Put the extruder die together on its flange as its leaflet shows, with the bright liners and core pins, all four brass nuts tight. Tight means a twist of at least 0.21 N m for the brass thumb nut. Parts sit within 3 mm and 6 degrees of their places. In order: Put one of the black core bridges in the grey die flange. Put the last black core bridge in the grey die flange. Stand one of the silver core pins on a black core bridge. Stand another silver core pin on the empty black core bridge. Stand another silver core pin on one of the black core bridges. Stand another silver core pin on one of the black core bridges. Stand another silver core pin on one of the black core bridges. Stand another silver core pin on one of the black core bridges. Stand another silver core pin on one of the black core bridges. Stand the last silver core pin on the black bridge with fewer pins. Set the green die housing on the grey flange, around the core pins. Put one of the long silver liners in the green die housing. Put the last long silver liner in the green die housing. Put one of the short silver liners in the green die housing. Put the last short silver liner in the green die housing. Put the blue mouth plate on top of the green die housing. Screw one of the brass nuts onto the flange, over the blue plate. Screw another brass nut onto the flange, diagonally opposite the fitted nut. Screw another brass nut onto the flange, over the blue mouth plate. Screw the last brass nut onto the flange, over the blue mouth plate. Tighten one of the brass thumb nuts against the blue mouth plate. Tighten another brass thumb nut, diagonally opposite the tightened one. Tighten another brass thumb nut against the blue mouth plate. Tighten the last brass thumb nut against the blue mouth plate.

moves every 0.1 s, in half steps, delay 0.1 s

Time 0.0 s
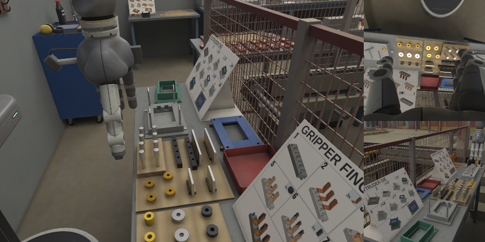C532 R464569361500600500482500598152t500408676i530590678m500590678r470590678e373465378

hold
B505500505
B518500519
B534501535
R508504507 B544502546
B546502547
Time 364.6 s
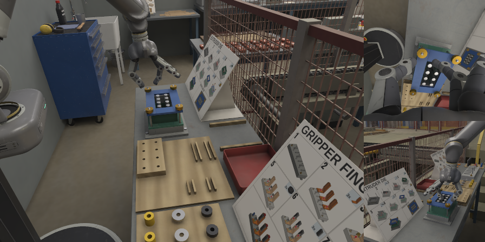C532 R462603495506600503593494537038t500468676i530625657m500529678r470623658e401475438

R530502462499414502500
R532502463500414500500
R532502463500414500500
R531502460500416500500
R531502460500416500500
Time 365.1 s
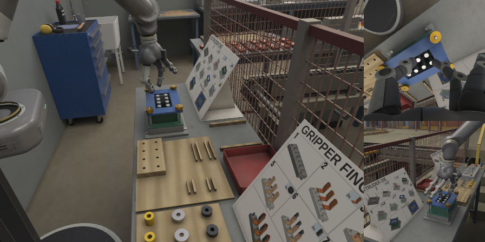C532 R470603485502600506536494593038t500468676i530625657m500529678r470623658e409475429

R531502460500414500500
R532502463500414500500
R532502463498416499500
R532502463498416499500
R530502462500414500500
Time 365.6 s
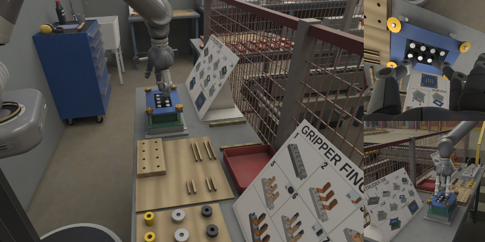C532 R479604474498600505456494590038t500468676i530625657m500529678r470623658e418477419

R532502463500414500500
R532502463500416500500
R532502463500416500500
R530502462500414500500
R529504464498414499500
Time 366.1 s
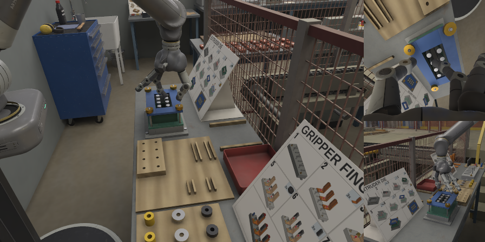C532 R487605463494600502404494528038t500468676i530625657m500529678r470623658e426481411

R526504469498420499500e518514485
R520506477500440500500e515512485
R511508483500460500500e527518464
R509514487500474500500e535528449
R508524490500488500500e530526466
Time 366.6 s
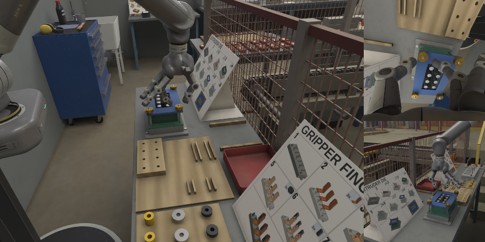C532 R493606457494600498405494470038t500468676i530625657m500529678r470623658e432485404

R505528496e519518490
hold
R500504500
R498500499
hold
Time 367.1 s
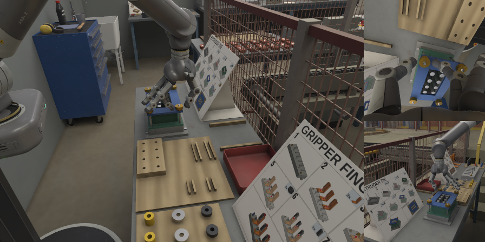C532 R494610455494600498406494467038t500468676i530625657m500529678r470623658e437489399

R499500502500498500500t500505500m500496500
R500502500
R498502499t500505500m500496500
Rt500505500m500496500
Rt500502500m500496500
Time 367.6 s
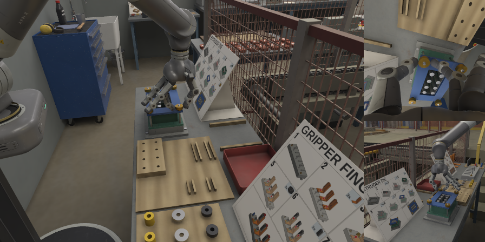C532 R493611456494600498406494467029t500473676i530625657m500525678r470623658e437489399

Rt500499500m500496500
Rt500503499m500497499
Rt500512496i500497503m500486495r500499501
Rt500520493i500493506m500475490r500495504
Rt500522492i500491508m500470487r500491507
Rt500521492i500492506r500492507
Rt500521492i500506495r500508493
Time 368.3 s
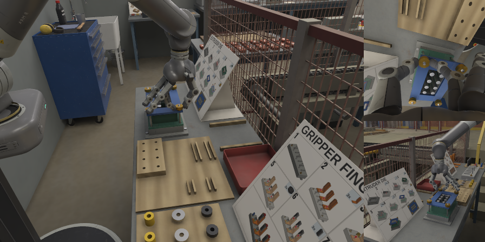C532 R493611456494600498406494467023t500475676i530619662m500522677r470618663e437489399

Ri500507494r500509492
Ri500508493
Ri500504496r500504496
hold
hold
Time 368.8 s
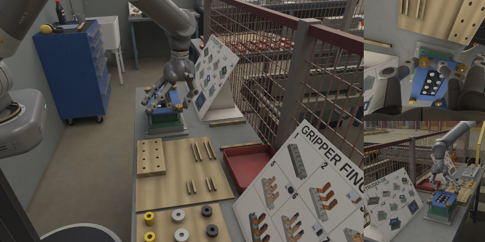C532 R493611456494600498406494467023t500475676i530622659m500522677r470624657e437489399

hold
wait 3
R500500500500536500500
R500500500500572500500
R498498499500584500500
R498498499500580500500
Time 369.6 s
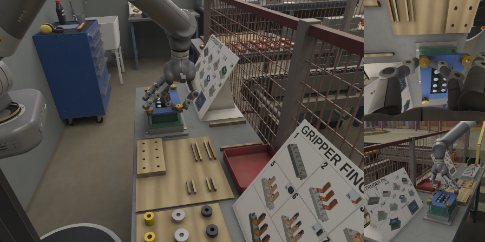C532 R493611456494600500400494502021t500476675i530623659m500521677r470626656e436488400

R498500499500550500500
hold
R500498500500502500500
hold
hold
R498498499500544500500
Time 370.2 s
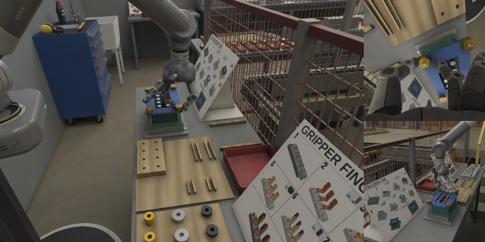C532 R493611456494600502405494531021t500476675i530623659m500521677r470626656e434487402

R498498499500584500500
R497498501500566500500
hold
hold
hold
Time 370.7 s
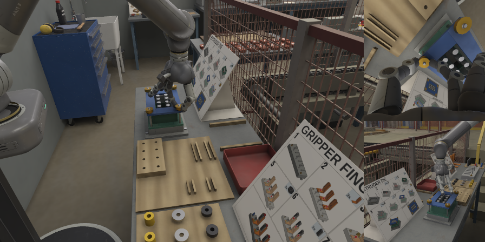C532 R493611456496600504426494567021t500476675i530623659m500521677r470626656e432485404

R499500502500546500500
R500500500500584500500
R498498499500564500500
R497498501500526500500
hold
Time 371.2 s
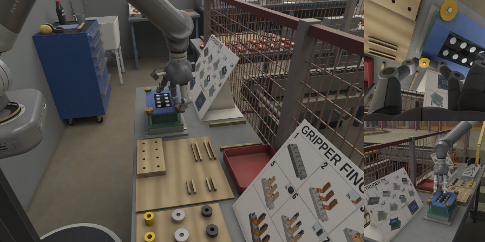C532 R494611456498600505457494590022t500476675i530623659m500521677r470626656e430483407

hold
R499500502500546500500
R497500501500586500500
R497498501500566500500
R499500502
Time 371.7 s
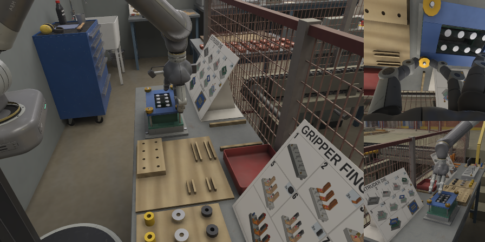C532 R493611455500600505489494599022t500476676i530623659m500522678r470626656e427482409

hold
hold
R504500502500546500500
R504500502500586500500
R507498499501564498500
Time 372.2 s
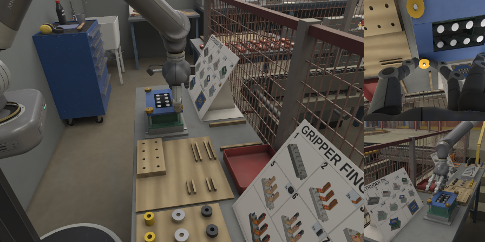C532 R492611456500600506513495599022t500476675i530623659m500521677r470626656e426481411

R508498498501524498500
hold
hold
R508500498501542498500
R508500498501582498500
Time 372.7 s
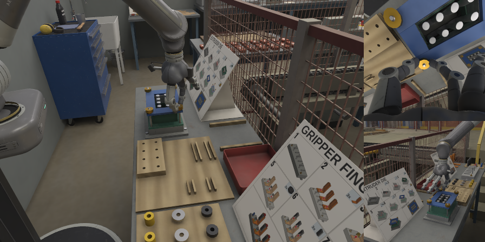C532 R492611456502600505541494591021t500476675i530623659m500521677r470626656e424480414

R505498498498564499500
R501500503500526500500i500504496
hold
hold
hold
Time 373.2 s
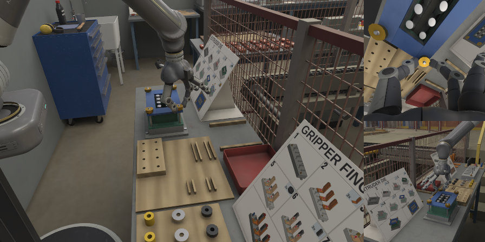C532 R494611455504600504574494567023t500475676i530623659m500521678r470626656e422480418

Ri500504496
Rt500513495i500503498m500482493
Rt500502499i500501500m500497499
Rt500499500m500501500
Rt500497500m500503500
